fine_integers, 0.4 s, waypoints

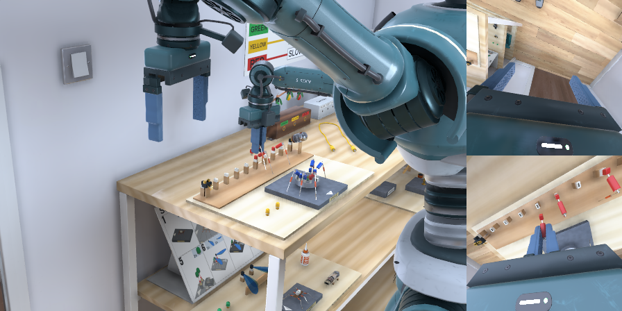R 521 -341 102, 0 0 -100, -36 -93 0, 9. L 371 265 372, 0 0 -100, 0 100 0, 110. Base. Camera -93 944 647, 44 -82 -37, -87 -49 3
52140,-34051,10208,30884,-5749,40,869,37058,26485,37200,-23,31411,4,11000,0,0,0

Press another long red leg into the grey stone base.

48741,-33079,10208,27607,-15033,32,0,37048,26468,37179,-23,31409,5,11000,32,37,6
